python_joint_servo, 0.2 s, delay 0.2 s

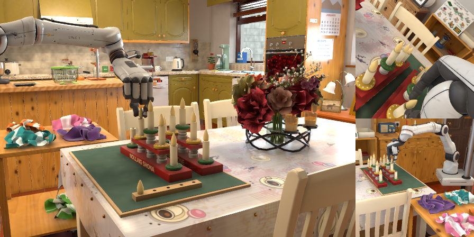R joints -39 34 60 -73 106 60, 665 308 952, 3 -3 -100, 62 -78 4, 8, tips 20 46 176, 25 86 178, 9 63 99, -14 58 88, -31 57 80. Torso joints 333. Camera 695 -864 1136, 8 98 -18, 100 -9 -1
arm.servo_j([-0.683, 0.589, 1.045, -1.269, 1.847, 1.039])
arm.gripper.move(0.008)
arm.move_thumb(0.020, 0.046, 0.176)
arm.move_index(0.025, 0.086, 0.178)
arm.move_middle(0.009, 0.063, 0.099)
arm.move_ring(-0.014, 0.058, 0.088)
arm.move_little(-0.031, 0.057, 0.080)
torso.move(0.333)

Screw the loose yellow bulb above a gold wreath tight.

arm.gripper.move(0.000)
arm.move_thumb(0.010, 0.059, 0.176)
arm.move_index(0.035, 0.074, 0.176)
